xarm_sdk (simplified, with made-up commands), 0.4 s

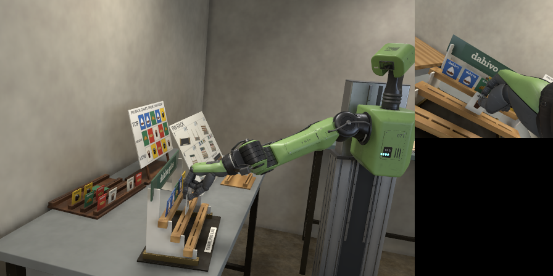R 441 -698 132, 5 -38 -93, -12 -92 37, 0, tips 21 48 121, 21 60 126, 5 35 76, -9 33 67. Base. Camera 1438 -617 552, -97 -4 -23, -6 100 7
arm.set_servo_cartesian([441.2, -698.4, 132.3, 158.3, -5.3, -5.2])
arm.set_gripper_position(0)
arm.move_thumb(20.7, 48.1, 121.1)
arm.move_index(21.0, 60.0, 125.7)
arm.move_middle(5.3, 34.6, 76.1)
arm.move_ring(-9.4, 33.0, 67.3)
base.move(0.0, 0.0, 0.0)

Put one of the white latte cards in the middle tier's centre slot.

arm.set_servo_cartesian([442.0, -697.3, 125.6, 158.3, -5.3, -5.2])
arm.move_thumb(21.4, 55.1, 118.0)
arm.move_index(20.9, 52.8, 123.4)
arm.move_middle(5.3, 33.9, 77.0)
arm.move_ring(-9.2, 32.3, 66.6)
